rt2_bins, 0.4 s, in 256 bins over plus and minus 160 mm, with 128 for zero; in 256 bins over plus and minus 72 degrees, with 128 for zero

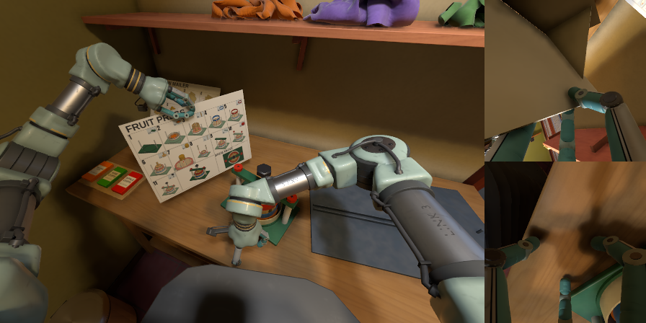R 349 40 17, 0 0 -100, 97 -25 0, 79, tips 0 -48 147, 41 24 146, -41 24 146. L 627 257 318, 39 -65 -65, 86 52 0, 0, tips 0 13 145, 3 -3 146, -7 1 145. Base. Head 8 42. Camera 110 14 591, 73 10 -67, 14 -99 0

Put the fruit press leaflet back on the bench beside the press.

0 128 128 128 128 128 128 111 128 128 128 128 128 128 128 128 128 101 155 138 129 129 143 233 128 128 128 128 128 128 128 128 128 128 128 128 128 128
